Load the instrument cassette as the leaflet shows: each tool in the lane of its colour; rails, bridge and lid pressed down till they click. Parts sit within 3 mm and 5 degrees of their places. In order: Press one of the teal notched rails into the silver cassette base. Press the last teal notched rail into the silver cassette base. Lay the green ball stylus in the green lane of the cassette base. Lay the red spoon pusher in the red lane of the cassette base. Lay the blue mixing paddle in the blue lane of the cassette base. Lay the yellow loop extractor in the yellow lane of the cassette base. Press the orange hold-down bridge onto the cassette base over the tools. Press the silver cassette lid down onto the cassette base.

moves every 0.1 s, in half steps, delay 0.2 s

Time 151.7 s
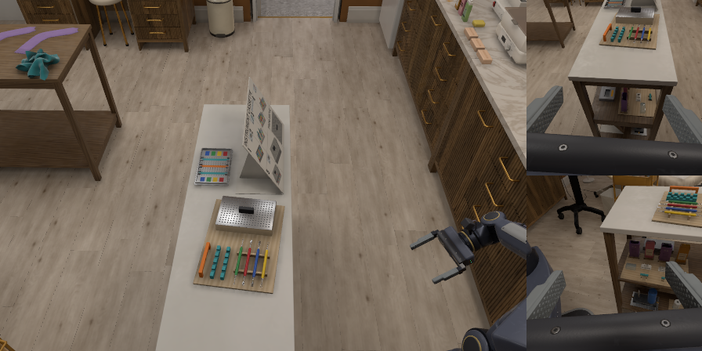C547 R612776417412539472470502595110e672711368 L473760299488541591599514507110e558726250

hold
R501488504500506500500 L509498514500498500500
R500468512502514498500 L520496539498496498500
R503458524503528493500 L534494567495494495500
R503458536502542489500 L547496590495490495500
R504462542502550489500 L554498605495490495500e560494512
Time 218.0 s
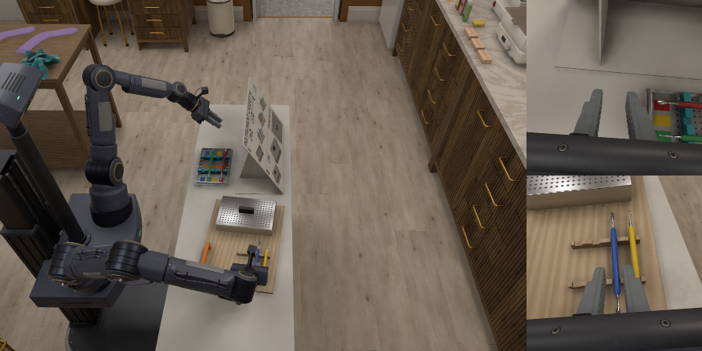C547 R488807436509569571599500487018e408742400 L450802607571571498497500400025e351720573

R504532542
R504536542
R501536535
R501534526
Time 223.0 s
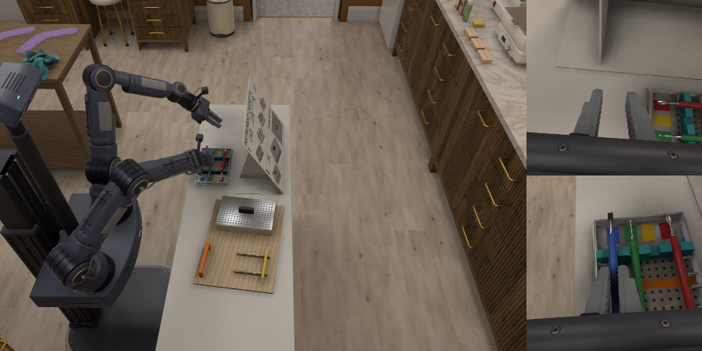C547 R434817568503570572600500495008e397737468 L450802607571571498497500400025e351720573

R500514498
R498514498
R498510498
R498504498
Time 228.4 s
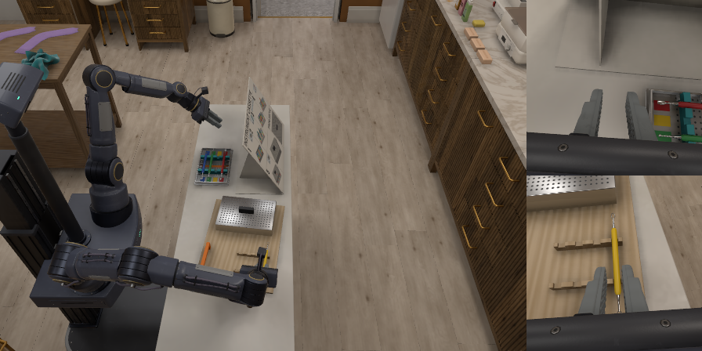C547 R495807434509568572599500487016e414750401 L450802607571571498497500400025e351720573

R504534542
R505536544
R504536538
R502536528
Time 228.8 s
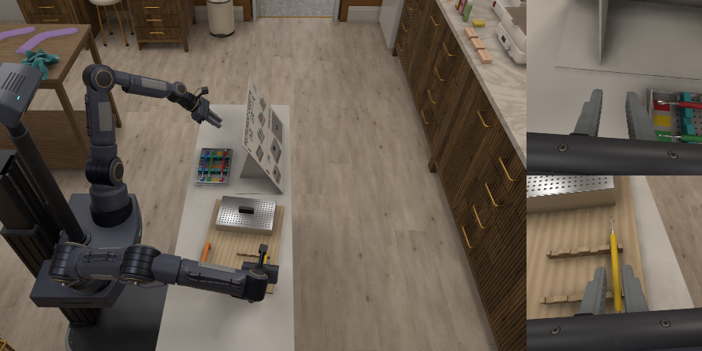C547 R497813441510568572599500486016e415751403 L450802607571571498497500400025e351720573

R501530514
R499522506
R498510500
hold
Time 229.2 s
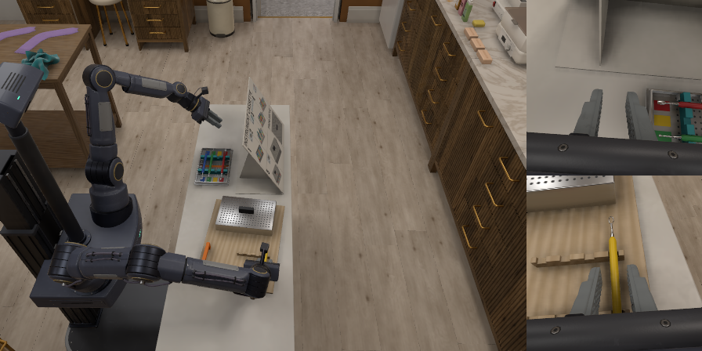C547 R497820447510568572599500486027e417754405 L450802607571571498497500400025e351720573

hold
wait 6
R498500498500500500473
hold
hold
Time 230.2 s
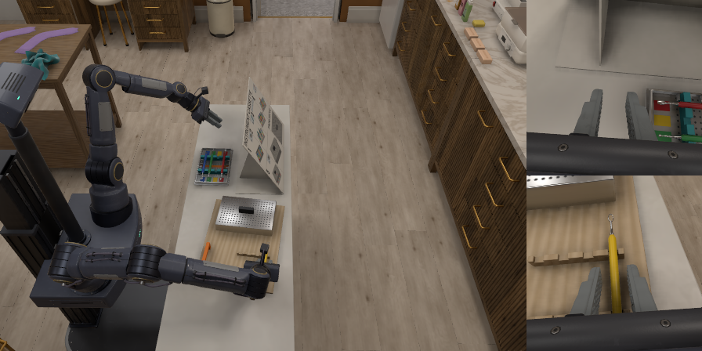C547 R497821447510568572599500486027e417754405 L450802607571571498497500400025e351720573

hold
hold
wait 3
R496472503
R492446512
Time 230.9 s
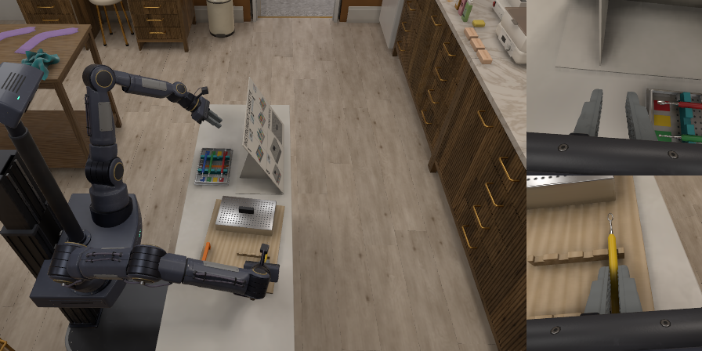C547 R497821447510569572599500486008e418754405 L450802607571571498497500400025e351720573

R480434541500498498500
R468440574
R458450596500498500500
R454464605500496500500
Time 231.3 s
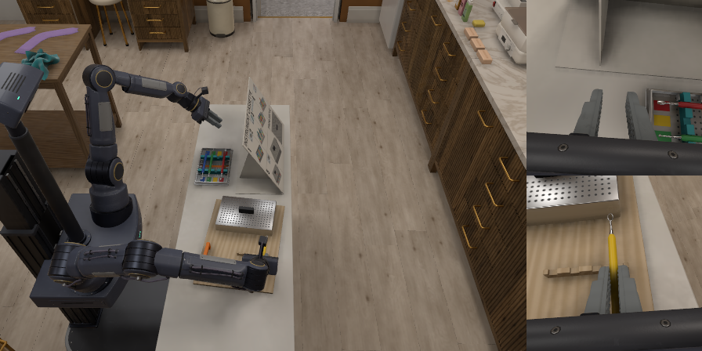C547 R496812451510569572599500486008e415748407 L450802606571571498497500400025e351720573

R451476612
R450484612502498500500
R449490610502498500500
R450492612500496500500
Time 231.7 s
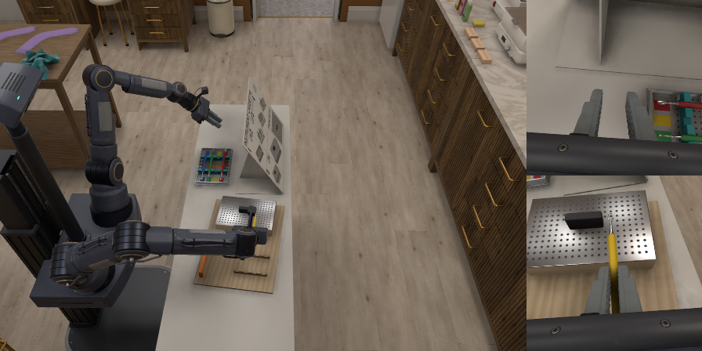C547 R486804474509569572599500488008e409738415 L450802607571571498497500400025e351720573

R451496612
R450500614500498500500
R451504612500498500500
R451506610500498500500
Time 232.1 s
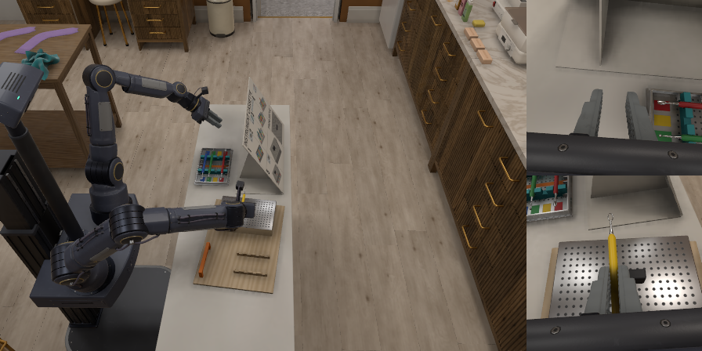C547 R476803498507569572600500490008e406733424 L450802607571571498497500400025e351720573

R449508610502496500500
R451508610
R451512610500498500500
R451514612500498500500
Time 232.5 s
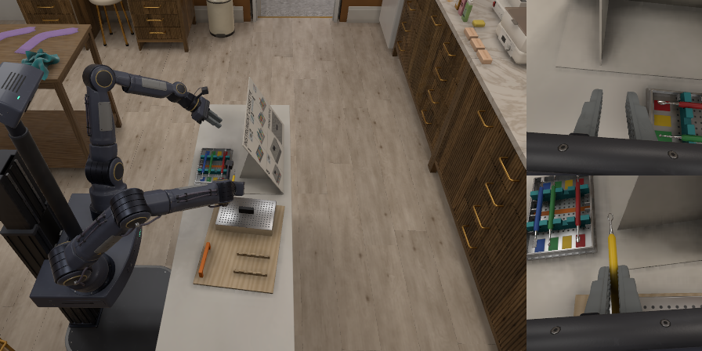C547 R466805523505569573600500492008e405732437 L450802607571571498497500400025e351720573

R453518608
R452522606502498500500
R456526597
R463530581500498500500
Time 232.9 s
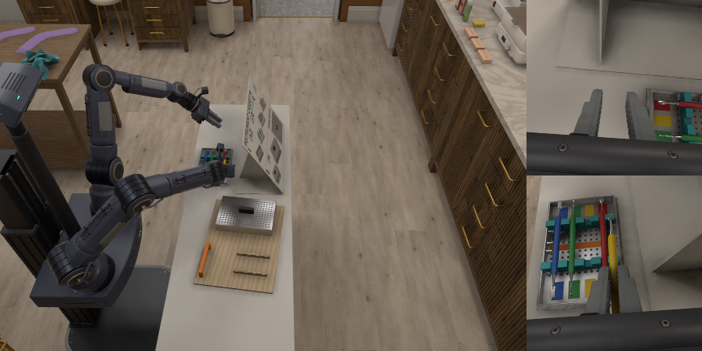C547 R456808548504569572600500494008e404736453 L450802607571571498497500400025e351720573

R474530554
R485524528
R494512509
hold
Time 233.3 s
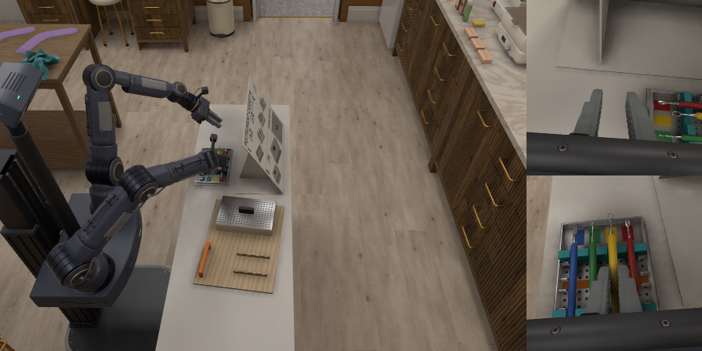C547 R448815566503569572600501495008e402742467 L450802607571571498497500400025e351720573

R500498498
hold
R498500498
R499504496502500498500
R499508496
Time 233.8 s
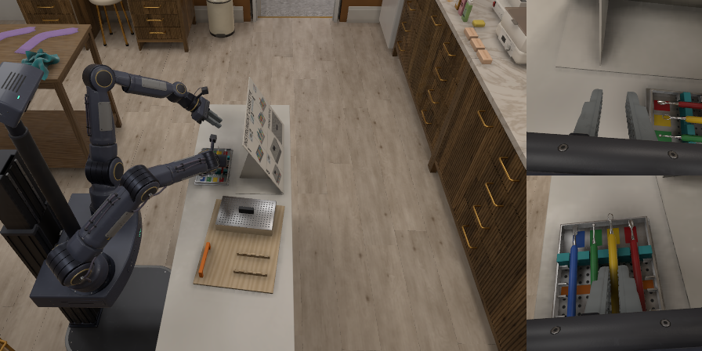C547 R447817567503569573600501495008e403743468 L450802607571571498497500400025e351720573

R499512496502500498500
R498514498
R498512498
R498508498
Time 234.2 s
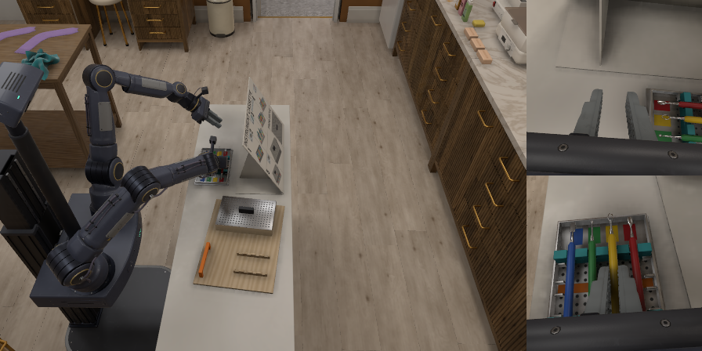C547 R448819567504568573600499495008e404744467 L450802607571571498497500400025e351720573

R498506498
hold
hold
R500498498500500500515
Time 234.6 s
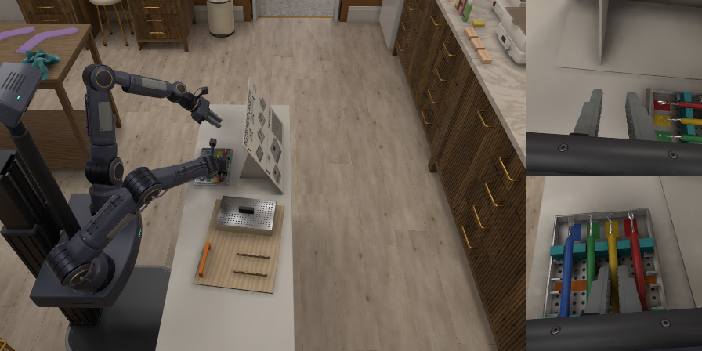C547 R447821567504568573600499496008e404745467 L450802607571571498497500400025e351720573

R500498498500500500508
hold
R498498498
hold
hold
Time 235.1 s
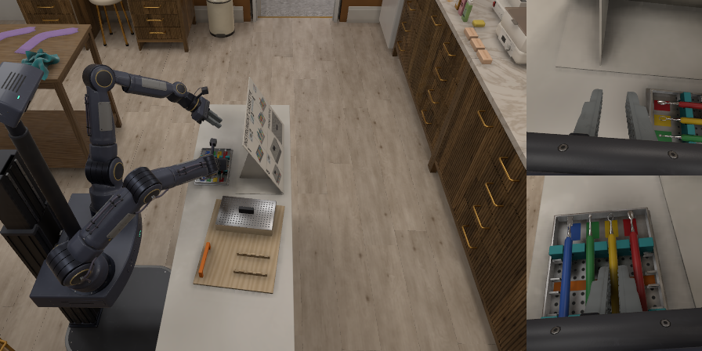C547 R448821567504568573600499495008e404745468 L450802607571571498497500400025e351720573

hold
hold
hold
hold
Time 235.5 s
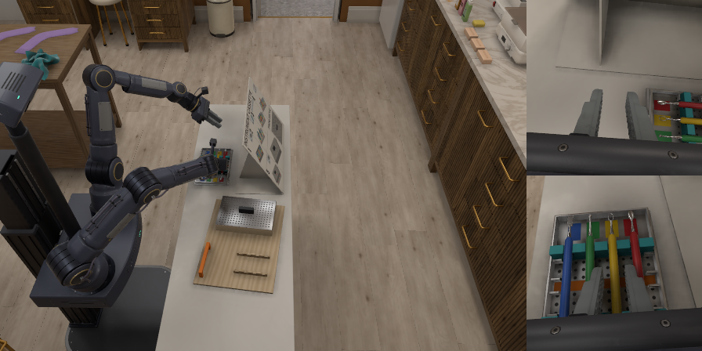C547 R448821567504568573600499495023e404745468 L450802607571571498497500400025e351720573

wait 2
R497474486 L498498470500510500505
R500450469502502500500 L499498437500520500500
R507442435502508500500 L499498404500530500500
R515452403500516500500 L499498384500536502500
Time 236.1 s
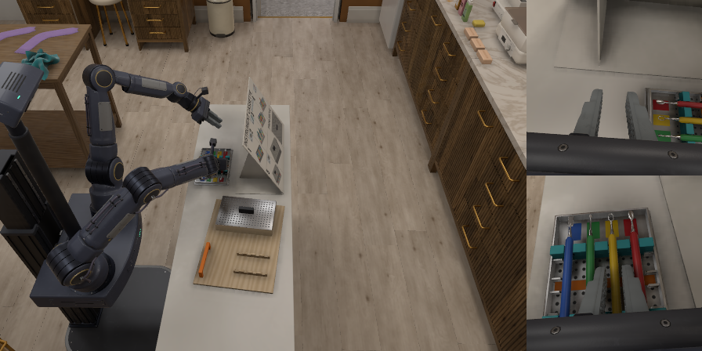C547 R448821567504568573600499496016e404744467 L450802606571571498497500400025e351719573

R521464383498520500500 L498498372500540502500
R523472373498522500500 L497500366500542502500
R523480371498522500500 L497500366500542500500
R525484370498522500500 L495500366500542500500
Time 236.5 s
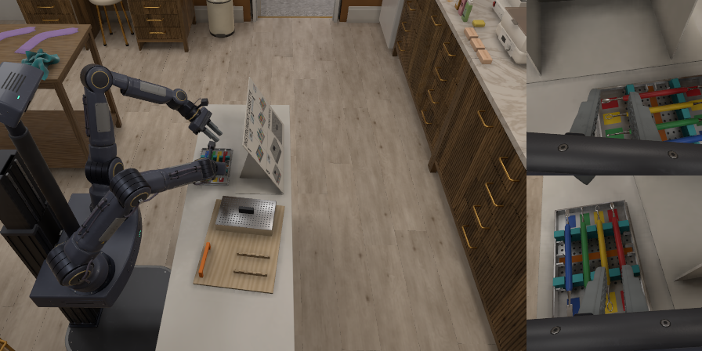C547 R450810551510568573599499487016e400732452 L450802585568571482473500404030e350717569

R525486370498524500500 L496500368500542502500e511508514
R523488373498524502500 L496500370500542502500
R523490373498522502500 L494500371500542500500
R525492372498522500500 L494500371500542500500
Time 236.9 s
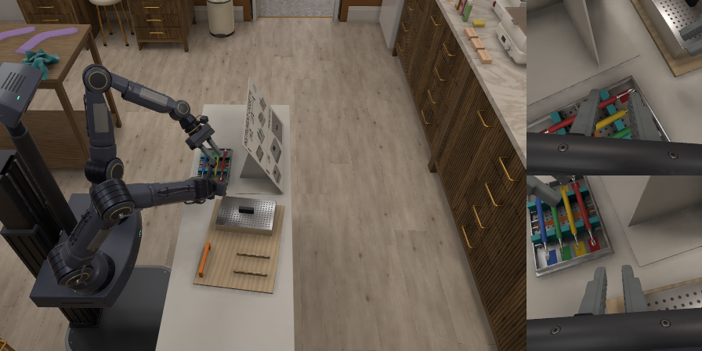C547 R456806520524568569595499468016e394723434 L450803552556572460441500419030e352717569

R525492370498524500500 L494500373500542502500
R525492370498524500500 L494498371500542502500
R524494367498524500500 L494500369500542500500e575530515
R524494368500524502500 L494500371500542500500e583532507
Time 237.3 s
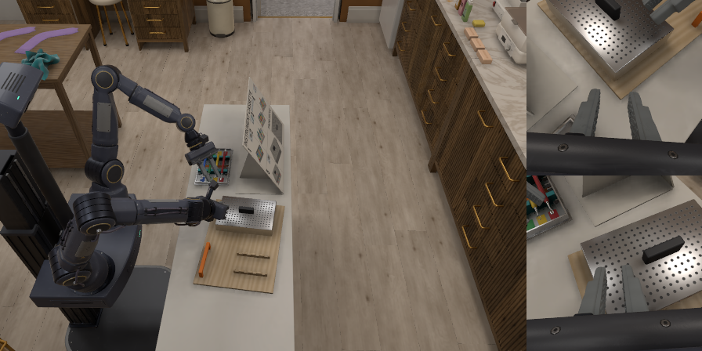C547 R462804492535569563588499452016e387719420 L449803524540573444419500442030e360721573

R525496370500524502500 L492500373500542500500e591532494
R523496371498524500500 L492500373502542500500e596532478
R524496367498524500500 L492500373502542500500
R524496368498524500500 L493500375500542500500
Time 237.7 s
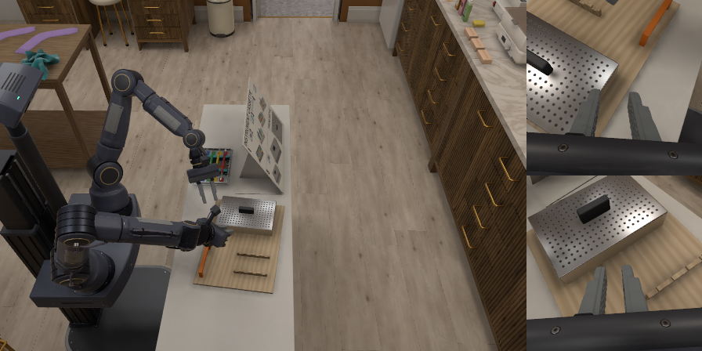C547 R467803464545570556578500437016e380717409 L448804496520573435405500470030e377727574

R522498377498522500500 L493500385500538500500
R519498394500520500500 L494502401500534500500
R512498420500514500500 L495502427500526498500
R508498449498510500500 L497502454500516498500
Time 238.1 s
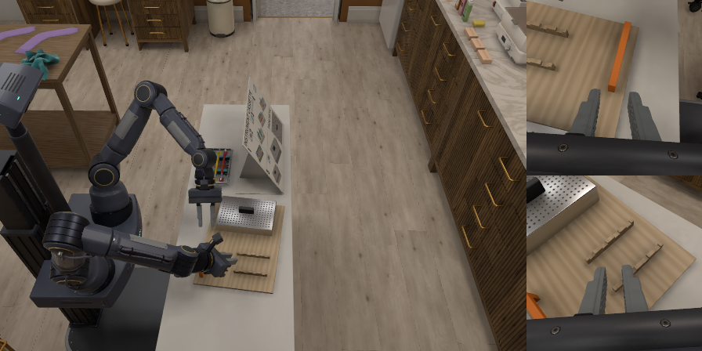C547 R472802436554570546566500424016e376717403 L447804470500574433400500500030e398734564

R503498477 L496498478
R501498494500502500500
hold
L498498500500500500500
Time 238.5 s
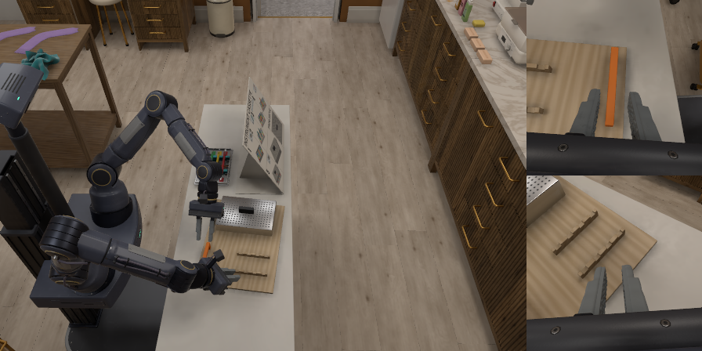C547 R475802423557571542559500419016e375717402 L446805458491574434401500514030e406737556

hold
hold
hold
R498498502 L499500504
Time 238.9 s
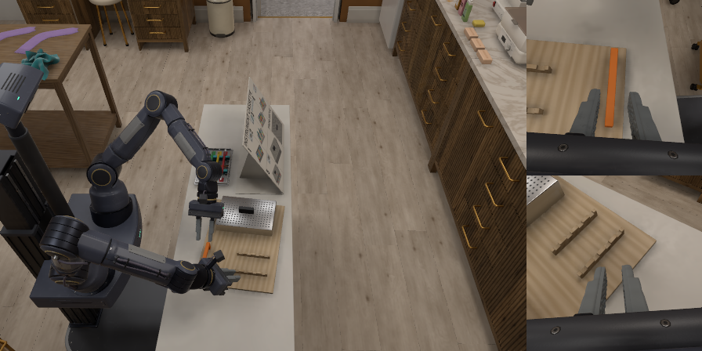C547 R475802423557571542559500419016e376718401 L446805458491574434401500514030e406737556

hold
R498498502
hold
hold
L496516482e517514492
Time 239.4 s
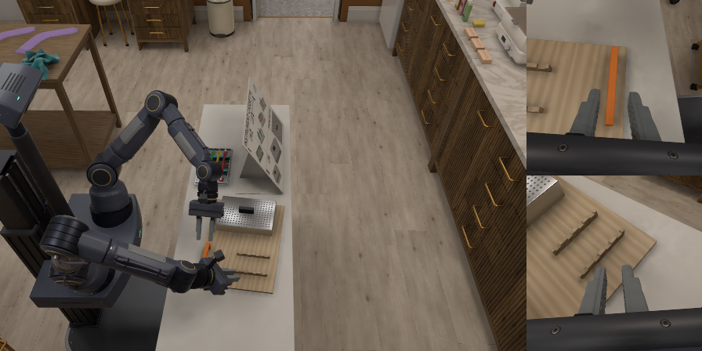C547 R475802424557571542559500419016e376717402 L446805459491574434401500514030e406737556

L494536462
R498500500 L495548456
L496546460
L497540474
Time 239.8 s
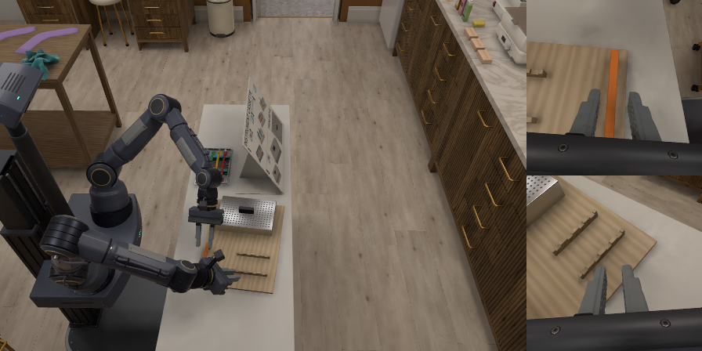C547 R475802424557571542559500419016e376717402 L446810453491574434401500514030e409740554

L495532487
L497518496
hold
hold
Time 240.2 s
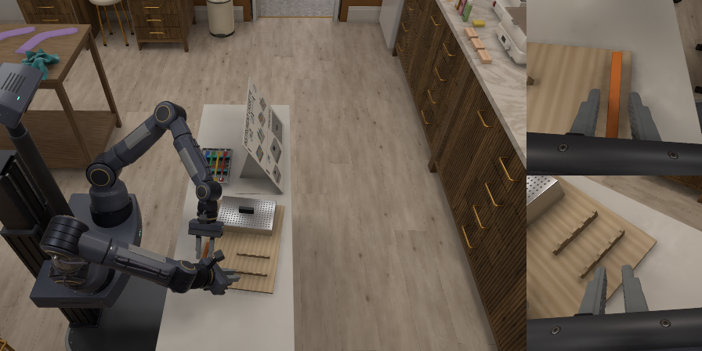C547 R475802424557571542559500419016e376717402 L445818448491574434401500514030e414744549

hold
L498498502500500500470
hold
L498498500
hold
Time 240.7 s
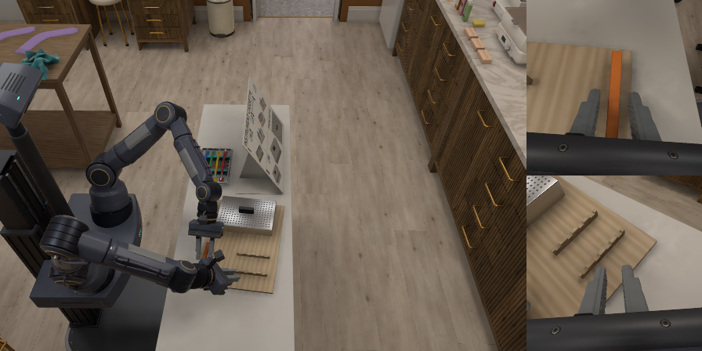C547 R475802424557571542559500419016e376717402 L445819448491574434401500514028e414744549

hold
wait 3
L498476500
L497454507500498500500
L499446535500486500500
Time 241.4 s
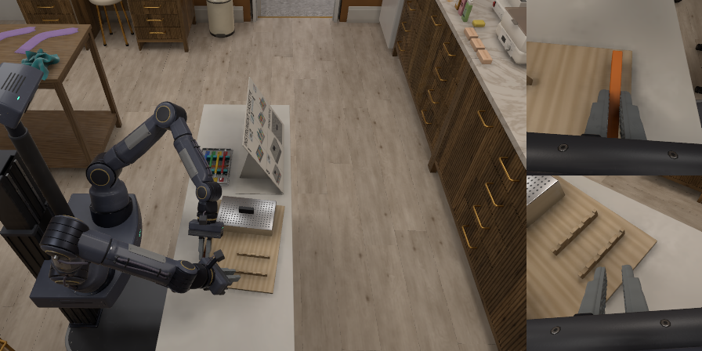C547 R475802424557571542559500419016e376717402 L445819448491574434401500514011e414744549

L500452567500472500500e441454549
L502462598502460500500e419446562
L501476614502454500500e406444558
L501484624502450502500e396446550
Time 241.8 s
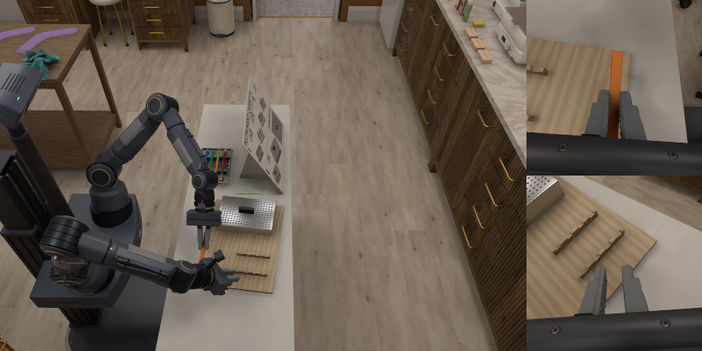C547 R475802424557571542559500419016e376717402 L445809455498574433400500503011e405736555

L501490624502448502500e395452536
L501492622504450501500e398458521
L501494624504450501500
L501496624502450502500
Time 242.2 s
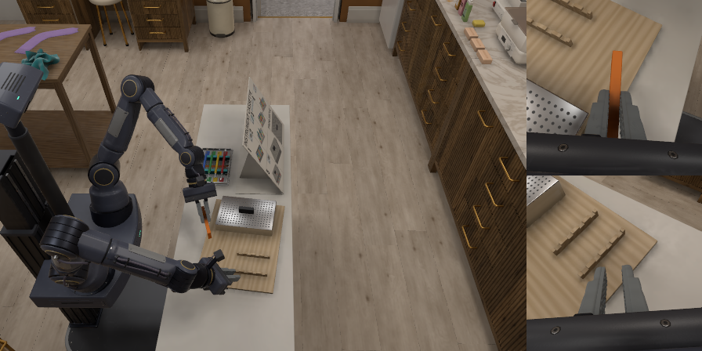C547 R475802424557571542559500419016e376717402 L446805481522575438406500467011e383724566

L499498627502448502500
L499500627502450502500
L497500627502450502500
L497502627502450502500
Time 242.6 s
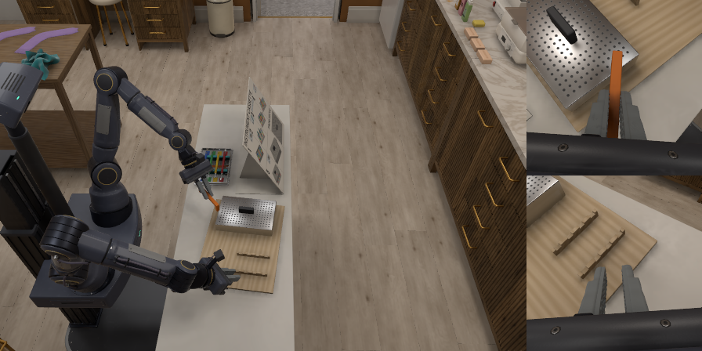C547 R475802424557571542559500419016e376717402 L447804509543577452425500433011e362717565

L496504629502448502500
L495510627501448504500
L495514627503450504500
L495518615502454502500
